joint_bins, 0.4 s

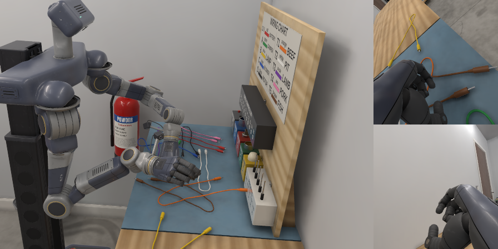R joints 49 0 -53 122 114 41 -87, 517 -301 235, 93 -16 -32, 11 -71 69, 11, tips 17 28 106, 18 66 108, 6 43 75, -10 40 66, -22 39 59. L joints 37 66 -91 100 85 -61 -34, 391 2 34, 0 0 -100, 4 100 0, 14, tips 17 -26 106, 17 -67 107, 6 -43 74, -10 -40 66, -21 -39 59. Torso joints 560. Base. Camera 468 -1156 786, 0 91 -41, 100 3 7

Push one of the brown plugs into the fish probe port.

128 128 128 128 128 128 128 29 128 128 128 128 128 128 128 128 128 128 128 128 128 128 128 130 140 139 133 134 122 143 23 128 127 128 128 130 128 128 128 128 128 128 128 128 128 128 128 128 128 128
